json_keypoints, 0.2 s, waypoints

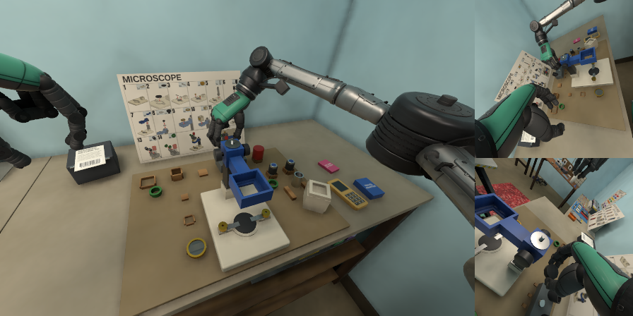R 604 -114 163, 0 -1 -100, -24 97 -1, 26, tips 15 27 124, 24 68 125, 7 68 125, -9 41 57, -21 41 52. L 430 163 297, 0 1 -100, -66 75 0, 39, tips 15 -20 124, 24 -73 126, 6 -74 126, -10 -40 66, -22 -39 59. Base. Head -14 26. Camera 183 -23 440, 76 -22 -61, -24 -97 5
{"right": {"points": [603.4, -113.1, 283.2, 609.3, -136.1, 163.4, 598.2, -91.6, 163.0], "thumb": [15.4, 27.1, 124.2], "index": [23.8, 67.9, 125.3], "middle": [6.5, 68.0, 125.0], "ring": [-9.4, 40.9, 57.2], "little": [-21.3, 40.8, 52.0]}, "left": {"points": [429.7, 162.2, 416.7, 410.7, 185.2, 296.8, 449.5, 141.2, 296.6], "thumb": [15.5, -19.7, 124.4], "index": [23.6, -72.9, 125.6], "middle": [6.0, -73.6, 125.8], "ring": [-9.6, -40.0, 66.0], "little": [-21.6, -39.1, 59.4]}, "base": [0.0, 0.0, 0.000], "head": [-0.250, 0.452]}

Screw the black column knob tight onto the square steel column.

{"right": {"points": [598.7, -132.4, 343.2, 602.1, -148.6, 223.3, 595.7, -117.9, 223.1], "thumb": [17.2, 46.2, 118.4], "index": [22.4, 57.7, 122.5], "middle": [6.3, 59.1, 122.0], "ring": [-9.9, 41.4, 56.7], "little": [-21.0, 40.7, 52.1]}, "left": {"points": [430.1, 163.1, 416.0, 411.7, 185.9, 296.0, 449.8, 141.3, 296.0], "thumb": [15.7, -18.8, 124.4], "middle": [7.0, -74.4, 125.8], "ring": [-9.6, -40.0, 66.1], "little": [-21.5, -39.1, 59.4]}, "base": [-0.1, -0.2, 0.000], "head": [-0.249, 0.453]}
